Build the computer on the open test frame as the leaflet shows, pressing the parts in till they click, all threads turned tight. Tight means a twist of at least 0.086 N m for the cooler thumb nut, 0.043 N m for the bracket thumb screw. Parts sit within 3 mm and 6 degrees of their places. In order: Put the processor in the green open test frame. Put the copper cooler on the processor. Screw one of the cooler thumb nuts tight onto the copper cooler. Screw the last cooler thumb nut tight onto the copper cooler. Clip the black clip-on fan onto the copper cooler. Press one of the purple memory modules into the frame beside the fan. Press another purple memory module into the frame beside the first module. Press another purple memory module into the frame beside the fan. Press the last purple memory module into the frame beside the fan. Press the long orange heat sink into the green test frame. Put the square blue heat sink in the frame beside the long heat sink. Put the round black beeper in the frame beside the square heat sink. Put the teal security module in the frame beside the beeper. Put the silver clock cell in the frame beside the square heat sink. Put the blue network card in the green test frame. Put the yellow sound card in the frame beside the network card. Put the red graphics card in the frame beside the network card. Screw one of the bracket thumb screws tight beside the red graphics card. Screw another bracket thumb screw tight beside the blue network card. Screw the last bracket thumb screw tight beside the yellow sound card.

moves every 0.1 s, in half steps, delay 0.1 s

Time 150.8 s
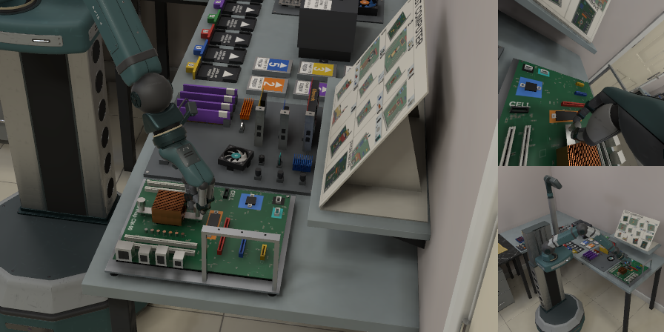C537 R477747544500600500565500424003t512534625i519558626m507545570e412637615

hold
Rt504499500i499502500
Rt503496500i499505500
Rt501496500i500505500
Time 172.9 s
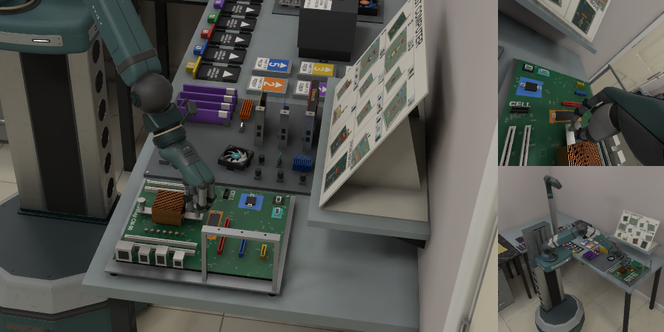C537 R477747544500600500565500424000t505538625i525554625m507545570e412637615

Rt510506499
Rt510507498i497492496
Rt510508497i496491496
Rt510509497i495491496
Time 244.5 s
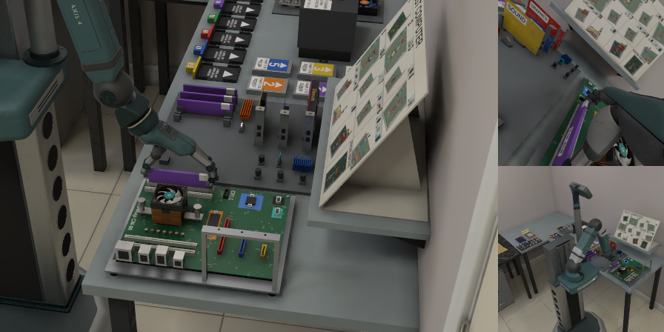C537 R467749569502600501598498481096t516475616i522621615m504613619e407614576

R499530498
R499528498
hold
hold
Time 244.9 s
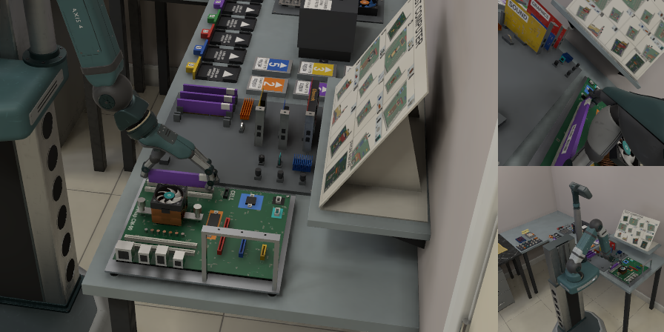C537 R466751569502600501598498481096t515477616i521626612m504613619e408616575

hold
R503528497
R503532497
hold
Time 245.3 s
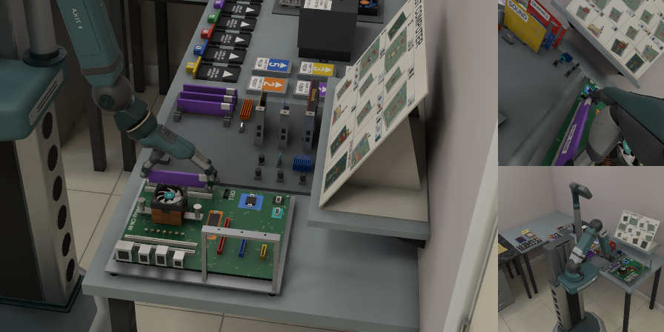C537 R466751569502600501598498480096t515476615i521626612m504613619e408616575

R504530499t501513506i500484508m500501500
Rt500510505i500486507m500502499
hold
R504528499t500506503i499491505
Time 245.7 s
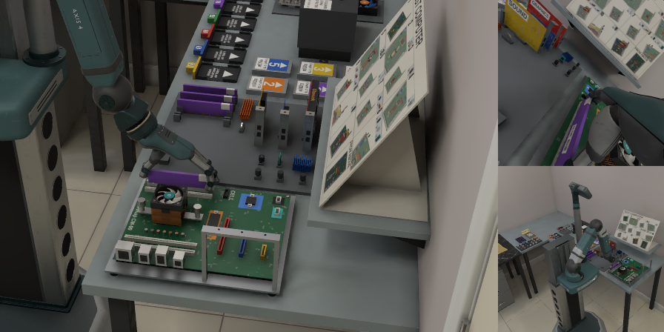C537 R466751569501600501598499481096t516475615i522626612m504614618e408616575

R504518499t500502501i500497502m500500501
R504508499t500499499i500501499m500499500
R506502500t499497498i500503498m500502498
R506498500t499495497i499504496m500505496
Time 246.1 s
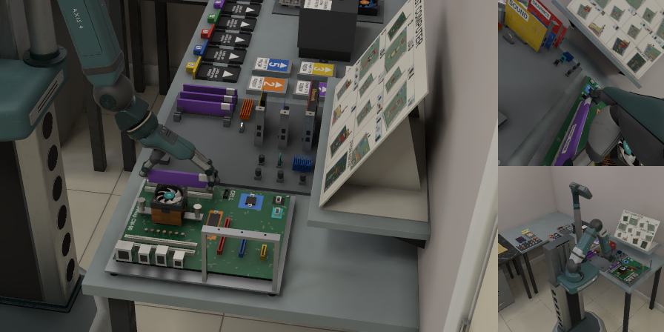C537 R466751569500600501598500481096t516473614i522627611m504615618e408616576

Rt499495495i499504496m500510494
R502498499t499497496i499499500m500509495
R502486499t499499497i500497502m500507497
R500472500t500501499
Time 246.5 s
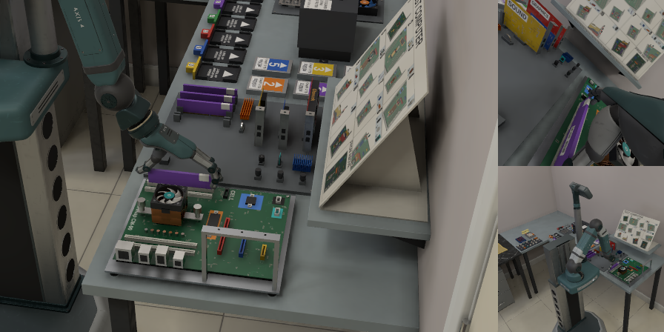C537 R466750569501600501598500481096t515465608i521630607m504623612e407615576

R491462497498500501500t500501500m500502499
R482458491t500501502
R482466489
R487478491
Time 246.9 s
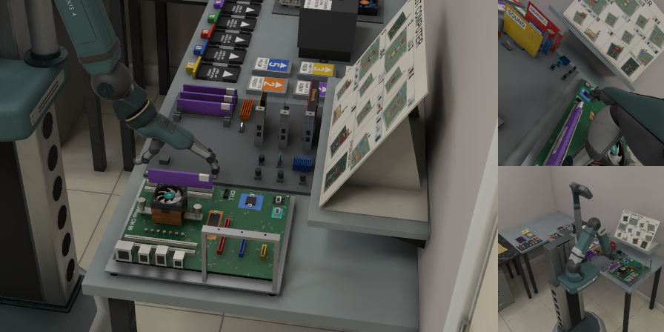C537 R465743568501600500598499481096t515466608i521628609m504627611e401610576

R494490495499500503500i500499500
hold
R500500500500500500500
hold
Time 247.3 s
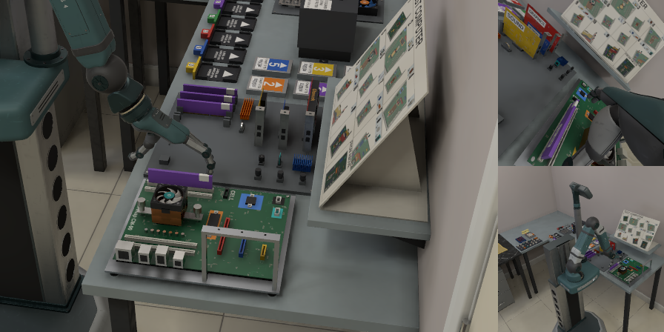C537 R463740567500600500598500481096t515467609i521627609m504627611e398608576

hold
hold
B494500500
B484500500
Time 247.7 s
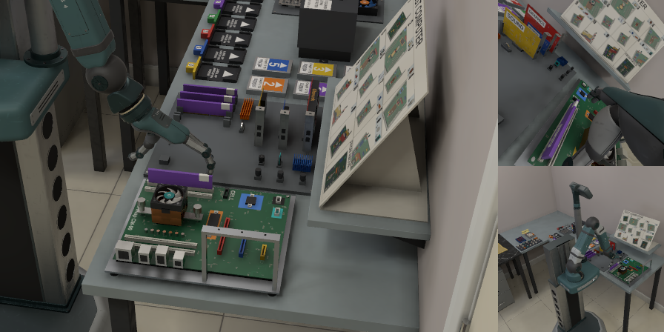C537 R463740567500600500598500480096t515467609i521627609m504627611e398608577

R499500503 B471500500
B461500499
B451500499
B443500499
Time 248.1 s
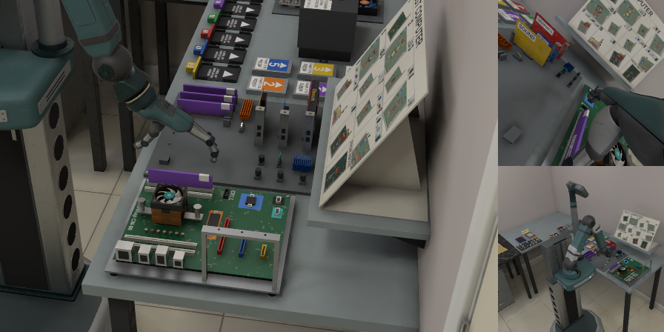C537 R465740580500600500598500480096t515467609i521627609m504627611e400608586

B437500499
B433500499
B430500499
B431500499
